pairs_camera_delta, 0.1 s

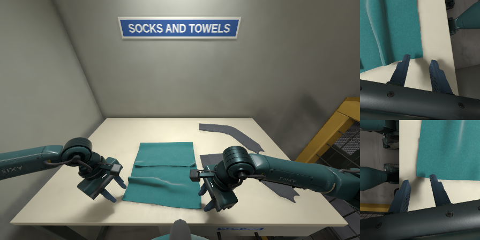R 84 270 405, -27 80 53, -26 -59 76, 36. L -222 258 429, 27 83 49, -43 56 -71, 37. Base. Head 0 34. Camera 1322, 0 -83 -56

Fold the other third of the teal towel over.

R: position x=-12 y=+21 z=+14 rotation rx=+0.1 ry=+0.0 rz=+0.1 | L: position x=+12 y=+21 z=+14 rotation rx=+0.1 ry=-0.1 rz=-0.1 | base forward=+0 left=+0 turn_left=+0.0 | head pan=-0.1 tilt=+0.1
